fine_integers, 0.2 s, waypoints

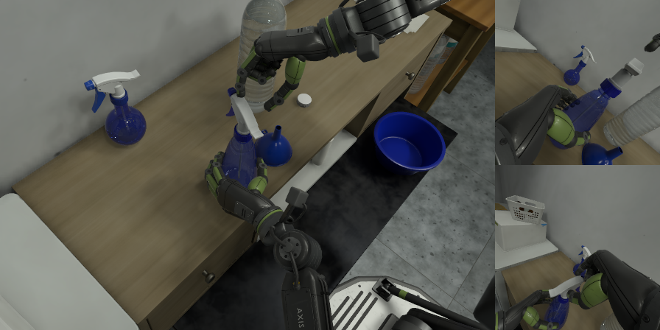R 536 104 256, 6 44 -90, 86 44 27, 20, tips 15 22 124, 15 71 125, 6 44 74, -10 40 66, -22 39 60. L 538 119 80, 61 -75 -26, -78 -63 -1, 60, tips 15 -11 124, 21 -85 125, 5 -87 125, -13 -88 122, -27 -85 109. Camera 270 489 762, 31 -46 -83, -74 -67 9
53611,10356,25574,-14543,-25107,-6214,1995,1496,2240,12440,1514,7104,12508,649,4365,7421,-991,4008,6614,-2163,3917,5979,53827,11911,8007,19414,-9333,14841,6000,1525,-1109,12445,2076,-8496,12538,505,-8723,12530,-1300,-8801,12152,-2729,-8478,10943

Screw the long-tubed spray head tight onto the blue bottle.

53639,10557,25491,-13218,-26848,-5120,2032,1447,2202,12458,1496,7126,12510,646,4365,7431,-995,4081,6564,-2142,3920,5989,53830,11920,7924,19420,-9300,14815,4535,1491,-3053,12155,1951,-7634,12563,536,-8078,12516,-1324,-8439,12155,-2728,-8482,10941
